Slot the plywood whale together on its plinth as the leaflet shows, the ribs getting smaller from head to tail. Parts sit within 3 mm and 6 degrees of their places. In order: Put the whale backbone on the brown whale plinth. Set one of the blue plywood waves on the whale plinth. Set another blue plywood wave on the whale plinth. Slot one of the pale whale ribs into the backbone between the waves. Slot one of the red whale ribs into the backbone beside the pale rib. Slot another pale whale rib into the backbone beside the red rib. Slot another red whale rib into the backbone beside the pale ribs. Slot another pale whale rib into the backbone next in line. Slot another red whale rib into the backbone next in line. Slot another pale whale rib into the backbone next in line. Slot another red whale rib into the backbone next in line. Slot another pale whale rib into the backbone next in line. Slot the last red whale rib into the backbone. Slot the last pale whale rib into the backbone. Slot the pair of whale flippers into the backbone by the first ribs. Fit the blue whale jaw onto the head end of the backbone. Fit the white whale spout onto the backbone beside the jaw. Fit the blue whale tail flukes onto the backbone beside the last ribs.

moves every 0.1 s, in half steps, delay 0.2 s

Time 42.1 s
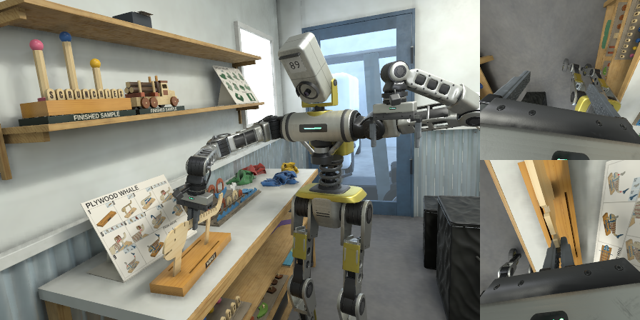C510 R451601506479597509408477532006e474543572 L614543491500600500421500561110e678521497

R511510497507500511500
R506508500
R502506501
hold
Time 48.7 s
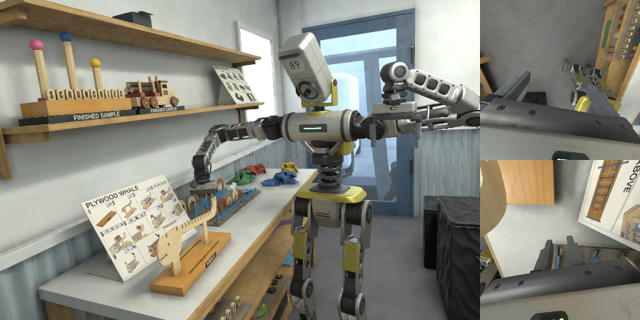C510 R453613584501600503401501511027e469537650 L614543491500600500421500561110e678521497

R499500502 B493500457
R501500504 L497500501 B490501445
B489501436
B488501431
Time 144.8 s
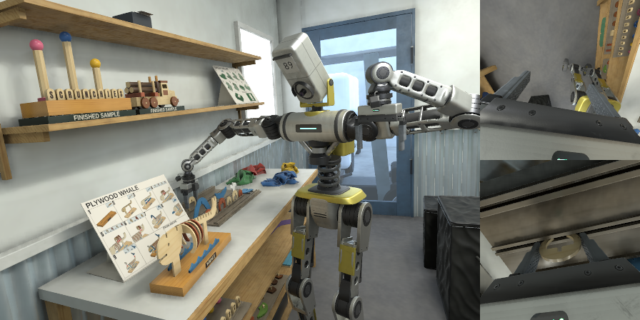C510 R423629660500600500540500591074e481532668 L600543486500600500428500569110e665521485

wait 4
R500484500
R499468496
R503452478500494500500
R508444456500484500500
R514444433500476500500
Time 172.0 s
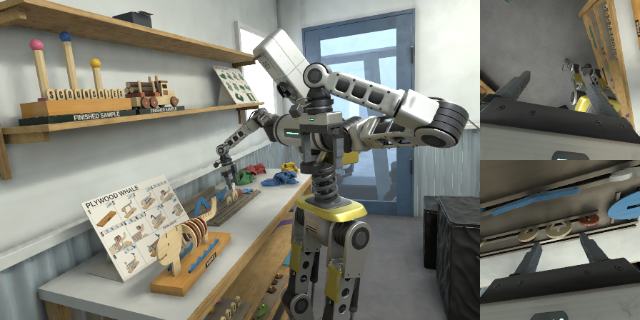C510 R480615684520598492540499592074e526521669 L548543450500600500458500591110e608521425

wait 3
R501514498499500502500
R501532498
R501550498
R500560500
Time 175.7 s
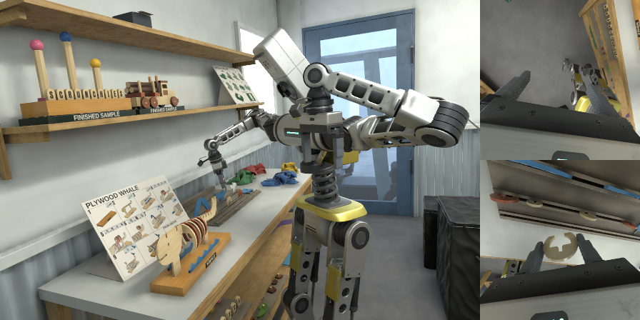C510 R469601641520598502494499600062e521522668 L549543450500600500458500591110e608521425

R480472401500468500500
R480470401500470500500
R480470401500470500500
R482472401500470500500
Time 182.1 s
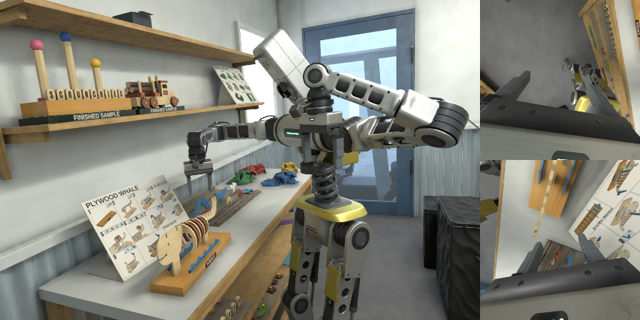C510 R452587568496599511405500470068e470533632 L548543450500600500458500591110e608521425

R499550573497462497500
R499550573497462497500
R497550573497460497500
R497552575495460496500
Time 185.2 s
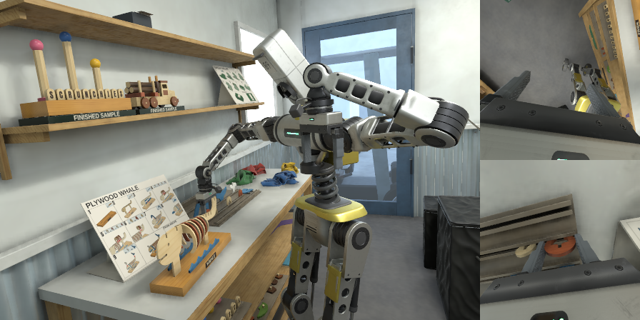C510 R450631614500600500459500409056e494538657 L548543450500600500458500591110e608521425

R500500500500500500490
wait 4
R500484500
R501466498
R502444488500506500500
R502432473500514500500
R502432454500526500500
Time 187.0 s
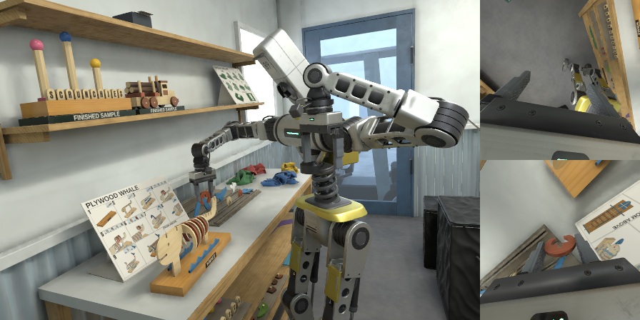C510 R452600589499600500421499439056e487534652 L548543450500600500458500591110e608521425

R505448432500538500500
R505452432500538500500
R504460432500538500500e459486446
R504470430498538499500e460486443
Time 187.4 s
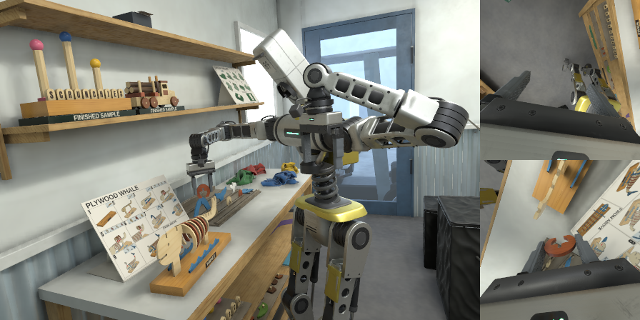C510 R453589574499600500407499463056e478533643 L548543450500600500458500591110e608521425

R504480432500538500500e466490443
R505494432500538500500e469494441
R505508432500538500500
R504518432499538502500
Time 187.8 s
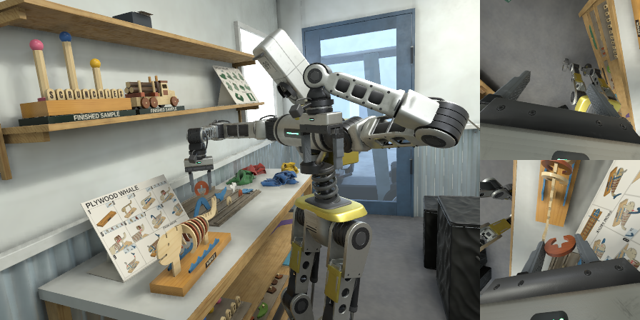C510 R454583559500600500400500491056e470531631 L548543450500600500458500591110e608521425

R504522432499538502500
R505522439498534499500
R505522447498530499500
R501526465500522500500
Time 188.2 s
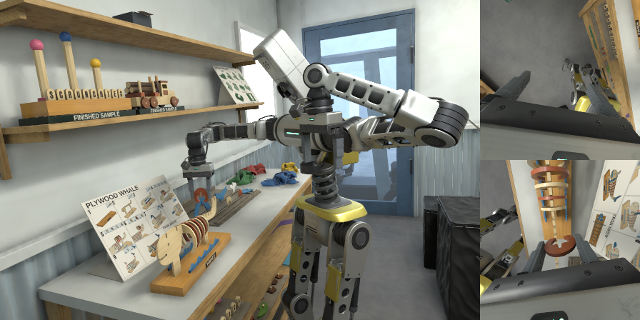C510 R455586544499600501402499519056e464532617 L548543450500600500458500591110e608521425

R501526479500512500500
R501516492
hold
hold
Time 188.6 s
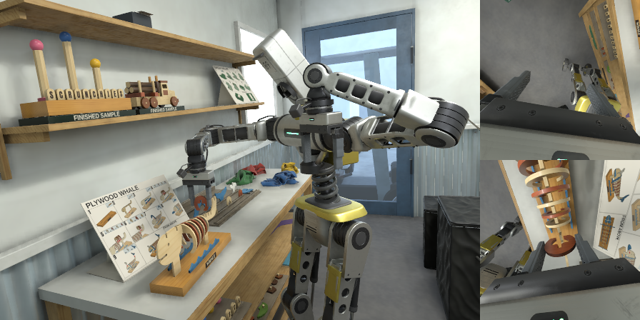C510 R455592537500600501405500533056e462534609 L548543450500600500458500591110e608521425

hold
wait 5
R498512499
R498526499
R500538500
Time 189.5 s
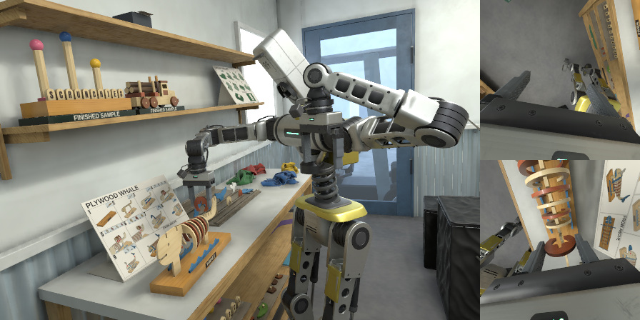C510 R456592537500600500405500532056e462535609 L548543450500600500458500591110e608521425

R500544500
R500540500
R500530500
R500524500
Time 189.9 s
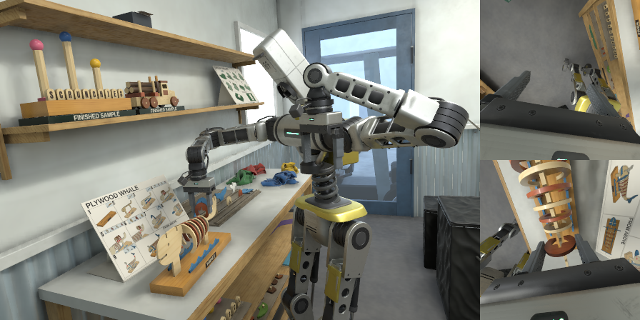C510 R455599537500600500405500532056e462538608 L548543450500600500458500591110e608521425

R500522500
R500520500
R500520500
R500520500
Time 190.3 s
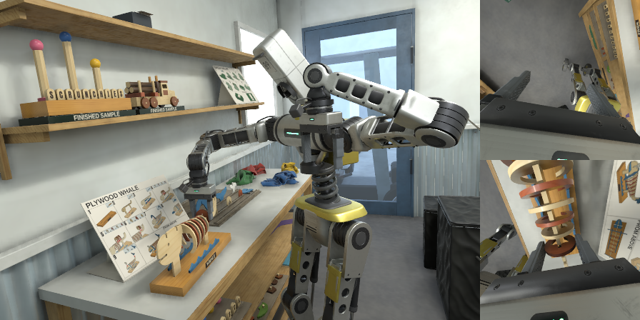C510 R455605537500600500405500533056e463541608 L548543450500600500458500591110e608521425

R500520500
hold
R500504500
hold
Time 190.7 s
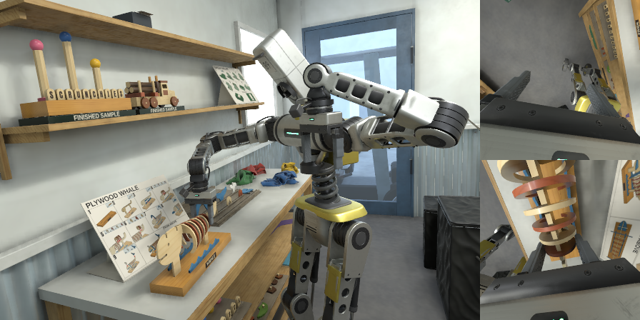C510 R455610537500600500405500533056e463543608 L548543450500600500458500591110e608521425

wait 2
R500502500500502500510
R500500500
R500486500
R500466500
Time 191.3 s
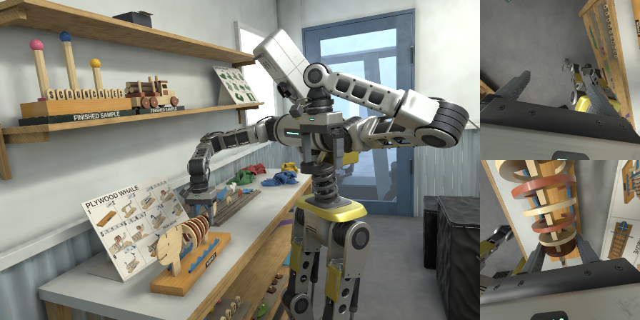C510 R455610537500600500406499533066e463543608 L549543450500600500458500591110e608521425

R501444504
R501430515500504500496
R503430543501516498500
R505440573503526497500
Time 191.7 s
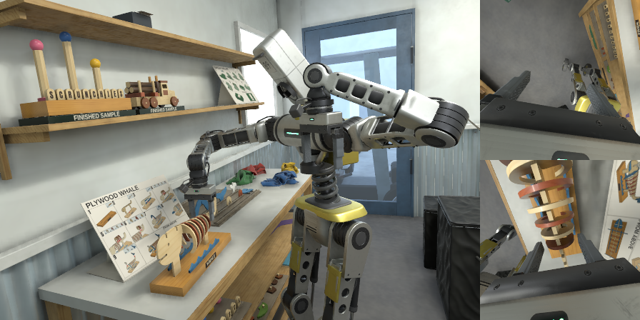C510 R455603537500600500406500533066e463540609 L548543450500600500458500591110e608521425

R507454593505532497500
R507464599505536497500e533478587
R507476599503538497500e540482585
R509488602503536497500e548490585
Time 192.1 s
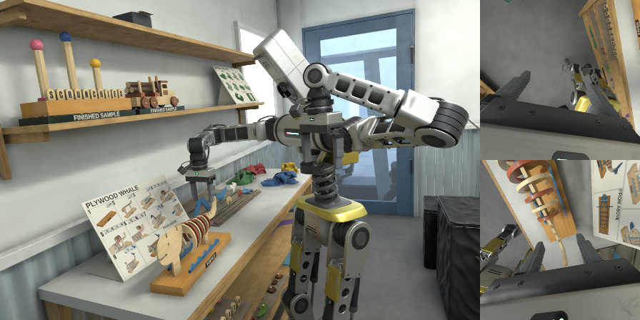C510 R456590551501600502413500549062e466534622 L548543450500600500458500591110e608521425

R511498602504536495500
R511504601504536495500
R512516599503536497500
R512528599503536497500
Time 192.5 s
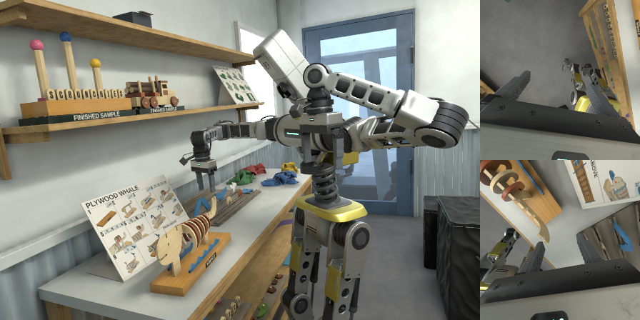C510 R458587573504600503430500571062e476532641 L548543450500600500458500591110e608521425

R514536599504536495500
R514536599504536495500
R514534599503536497500
R514534599501536496500
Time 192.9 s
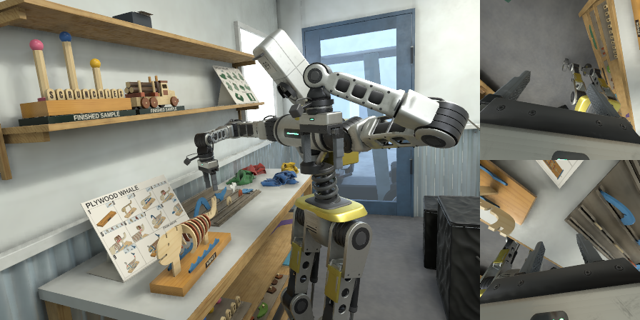C510 R461592595508600504452501587062e492533656 L548543450500600500458500591110e608521425

R516536600502536494500
R516536598502536494500
R516536598501536496500
R516536598501536496500e555496518
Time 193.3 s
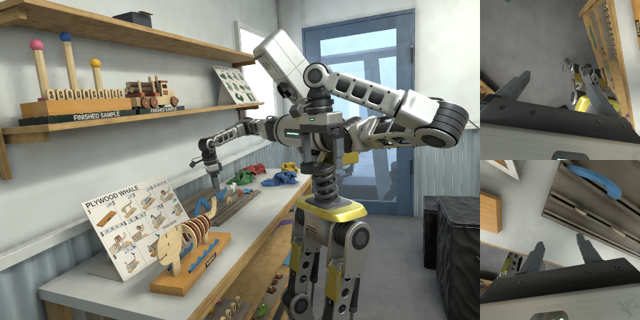C510 R464599617512599502477501597062e508531665 L549543450500600500458500591110e608521425

R517536596499536496500
R517536594499536496500
R519536597501536496500
R517536594501536496500
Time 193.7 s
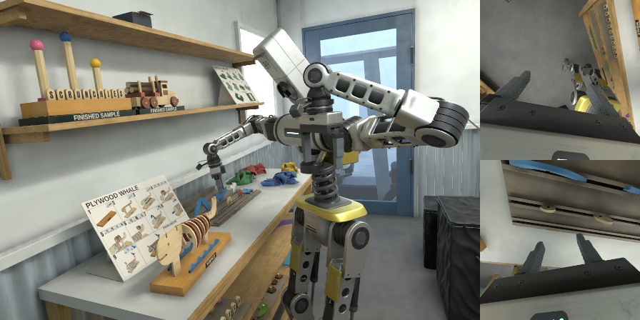C510 R468607638516599498505501600062e520529668 L549543450500600500458500591110e608521425

R518534586499532496500
R514530574499528496500
R510524554501520498500
R506520532500512500500
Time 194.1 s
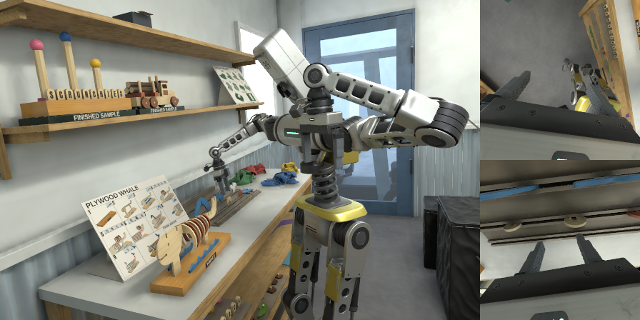C510 R472615658518598493531501595062e525528669 L549543450500600500458500591110e608521425

R504512514
hold
hold
hold
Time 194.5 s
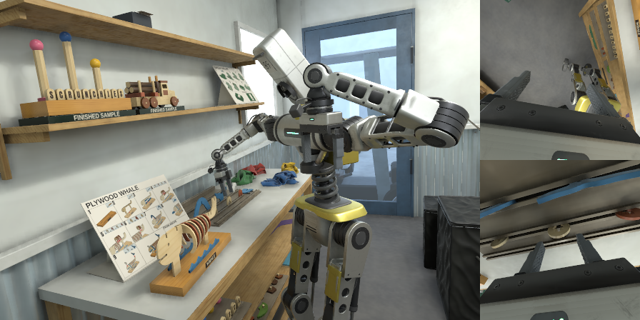C510 R473619666518598491541501591062e525528669 L548543450500600500458500591110e608521425

hold
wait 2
R498512499501500498500
R498526499e484514499
R498540499
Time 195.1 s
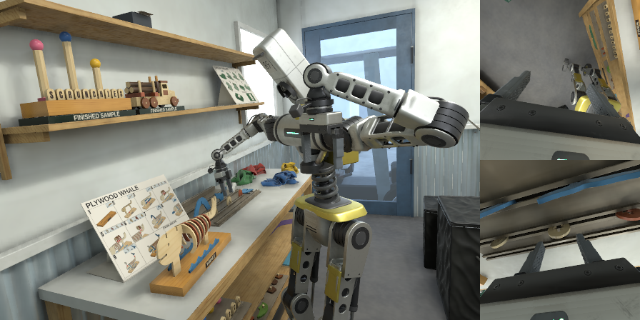C510 R473620666518598491540501591062e525528669 L548543450500600500458500591110e608521425

R498548499
R500544500
R500532500
R500516500502500501500
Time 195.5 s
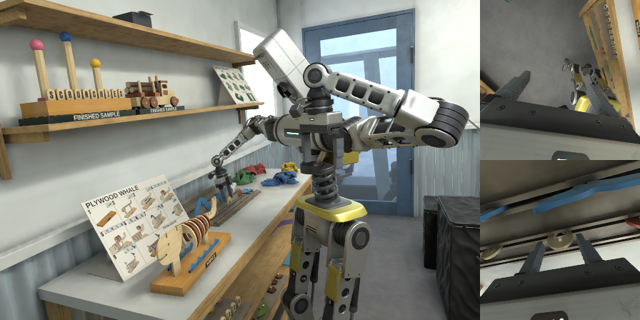C510 R473629666519598492540500591062e520530668 L548543450500600500458500591110e608521425

hold
hold
hold
R500500500500500500460
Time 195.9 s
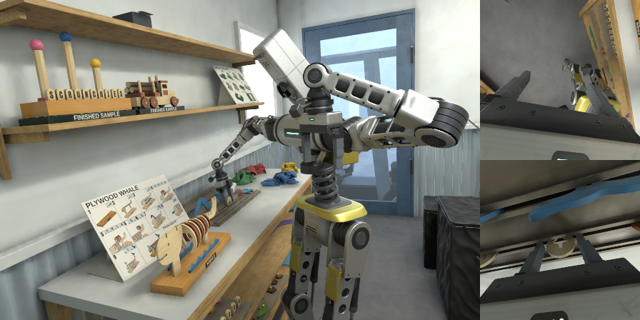C510 R473632666519598492540499591062e517531668 L548543450500600500458500591110e608521425

R500500500500500500460
R500500500500500500460
R500500500500500500490
R500500500500500500490
R500500500500500500490
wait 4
R500484500
R499466496500498500500
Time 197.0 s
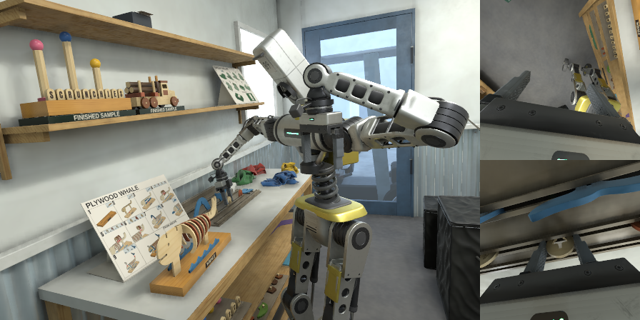C510 R473632666519598492540499591050e517531668 L548543450500600500458500591110e608521425

R497454476500490500500
R493448451501480498500
R486448428501472498500
R483452410498466499500
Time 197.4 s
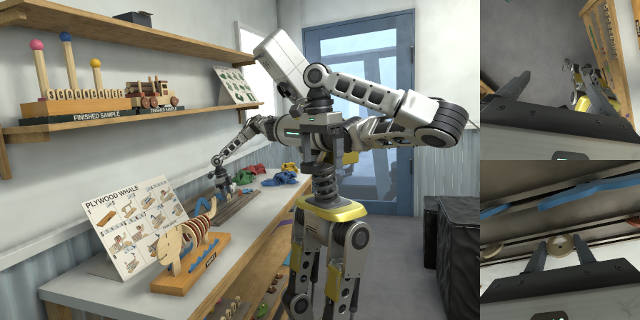C510 R473625664519598493537499593050e521529669 L549543450500600500458500591110e608521425

R482456401498462499500e480510498
R484456402500462500500
R483456404500462500500
R486456403499462497500
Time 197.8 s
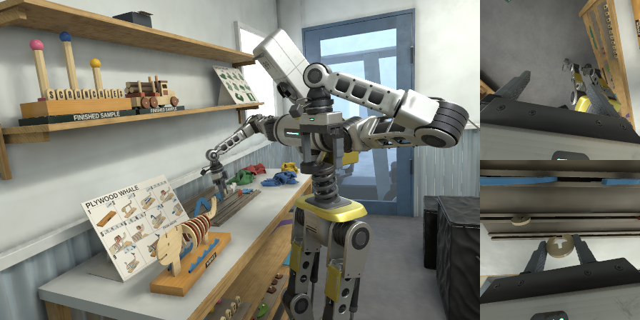C510 R469615646521598498514499599050e519529668 L548543450500600500458500591110e608521425

R484456400499462497500
R484458400498464499500
R486458403500464500500
R488456403500462500500
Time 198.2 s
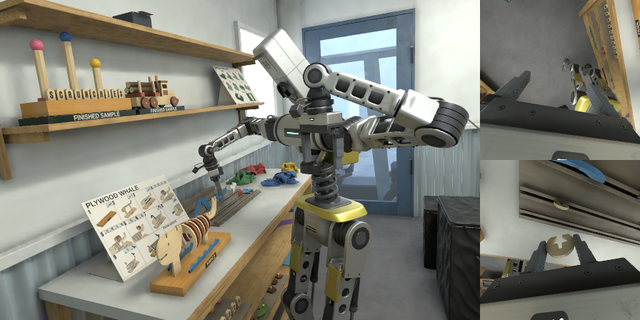C510 R466605624521598504485499599050e509531665 L548543450500600500458500591110e608521425

R488456401500462500500
R488458401498462499500
R486458401498462499500
R486456401500462500500e423490428
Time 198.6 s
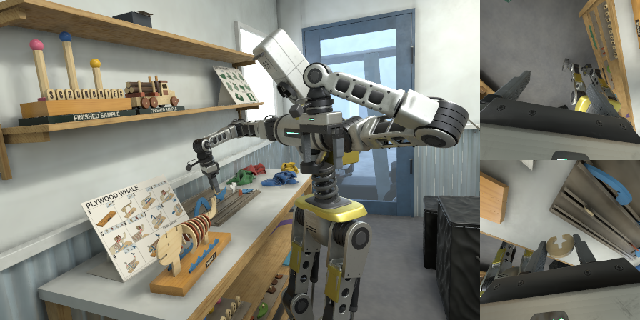C510 R463596603519598510458499591050e493533657 L548543450500600500458500591110e608521425

R488458401501462498500e426486419
R490462402500462500500e436486414
R491476400498462499500e443488410
R491490400500464500500
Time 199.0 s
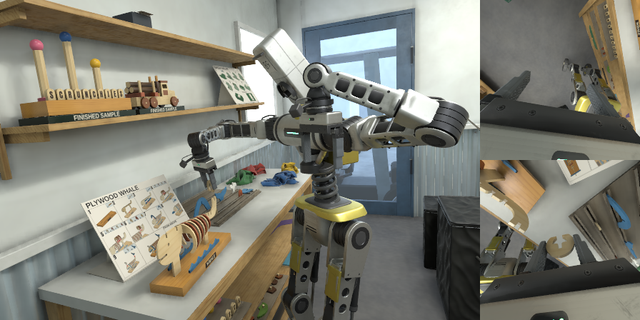C510 R460586581516598515434499575050e476531641 L548543450500600500458500591110e608521425

R493510401500464500500
R493524401498462499500
R493536411498466499500
R495538425499472502500
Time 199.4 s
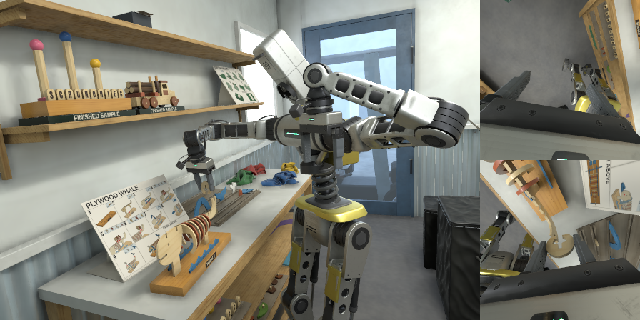C510 R458584560512598519415500553050e465530620 L548543450500600500458500591110e608521425

R497538451499480502500
R498532474497490501500
R499520491
hold
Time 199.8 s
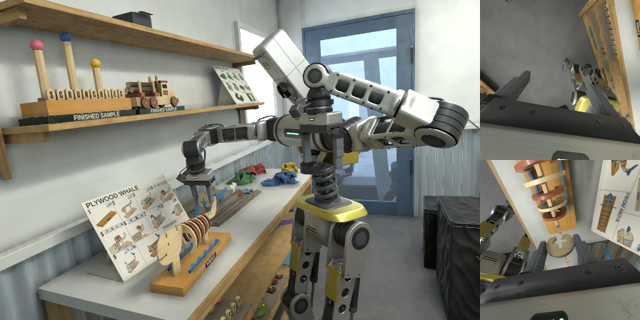C510 R457591543507598521406500534050e461533604 L548543450500600500458500591110e608521425

R500500500500500500500
hold
hold
hold
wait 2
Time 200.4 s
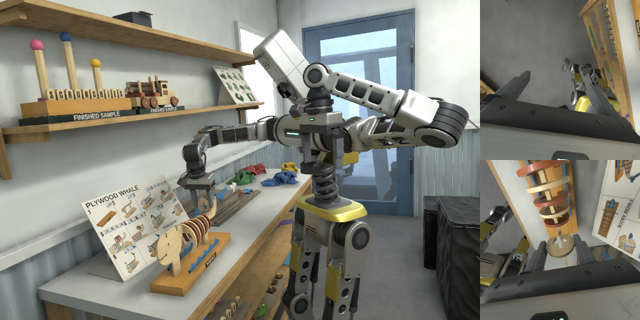C510 R457594542507598520405500533050e461535603 L548543450500600500458500591110e608521425

hold
R498514499
R498530499
R499538502
R501538503
R500534500
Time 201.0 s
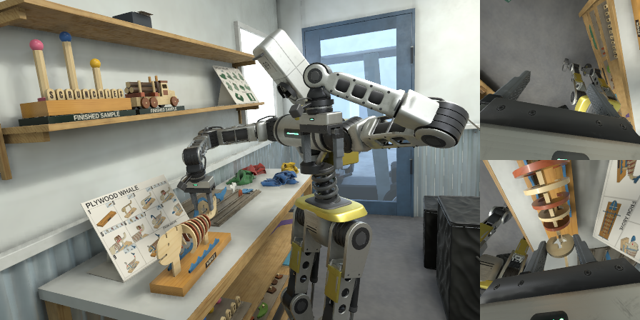C510 R457598542507598520406500533050e461536602 L548543450500600500458500591110e608521425

R500528500
R500524500
R500524500
R500524500
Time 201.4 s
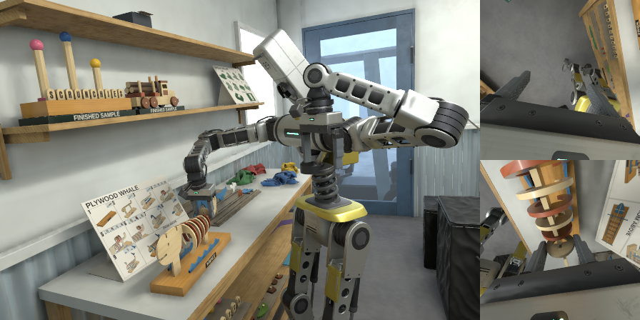C510 R457605542507598520405500533050e462539602 L548543450500600500458500591110e608521425

R500522500
R500514500
hold
hold
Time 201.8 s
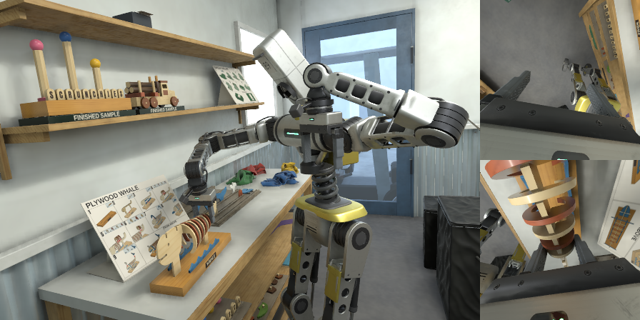C510 R457610542507598520405500533050e462542602 L548543450500600500458500591110e608521425

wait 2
R500500500500500500510
R500498500
R500484500
R500464500498500499495
R500440506
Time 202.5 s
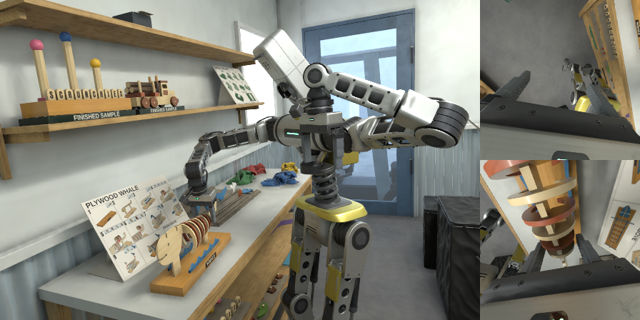C510 R457610542507598520405500533060e462542602 L548543450500600500458500591110e608521425

R501424517500504500500
R503422543500514500500
R502430570500522500500
R504448592500526500500
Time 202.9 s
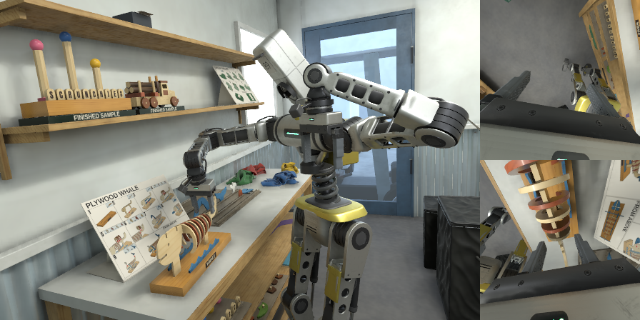C510 R457598544507598519406500534055e462537605 L548543450500600500458500591110e608521425

R506468603502528501500e531482599
R507486607503530499500e541488600
R508496610501532498500e552496599
R511510609501532498500e562504600
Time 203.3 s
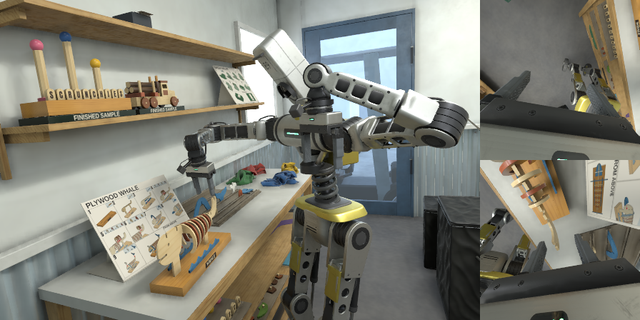C510 R458586562510598518414499551055e466531624 L548543450500600500458500591110e608521425

R513518607500532500500e569506590
R513524607502532501500e574504583
R514526606502532501500
R514528604501530498500
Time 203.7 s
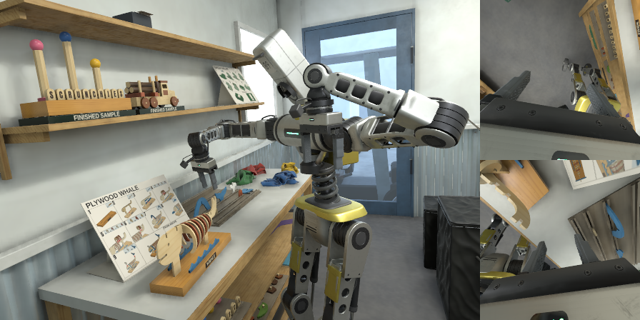C510 R460588586514598514428500570055e480532645 L548543450500600500458500591110e608521425

R516528606501530498500
R518528605500532500500
R520528606500532500500
R521528604502530501500
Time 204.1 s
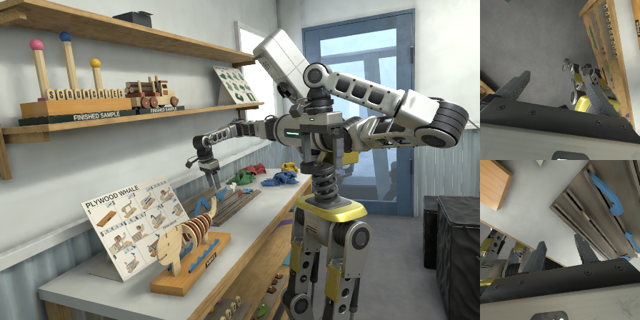C510 R463594609518598511447500585055e498532660 L548543450500600500458500591110e608521425

R521528604502530501500
R521526604500532500500
R523526604500532500500e565496515
R525528603500530500500e556502510
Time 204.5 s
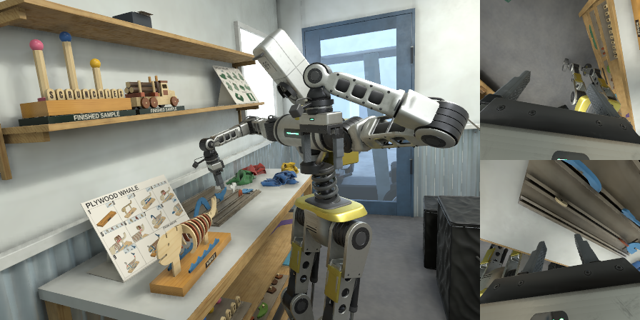C510 R468600632520598507468500595055e516530667 L548543450500600500458500591110e608521425

R526528601500530500500
R528528602502532501500
R530528602502532501500
R532528601500530500500
